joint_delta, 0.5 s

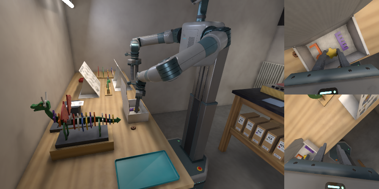R joints 73 49 -87 126 -105 89 -48, 478 -222 1092, 0 0 -100, -82 -57 0, 44. L joints 72 22 -109 103 58 -67 73, 528 48 927, 12 -4 -99, -32 -95 0, 44. Torso joints 938. Base. Camera 786 983 1478, -28 -87 -40, -96 29 4

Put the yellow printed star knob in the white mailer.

R500500500500500500500500 L477492492465480523492490 B500500500
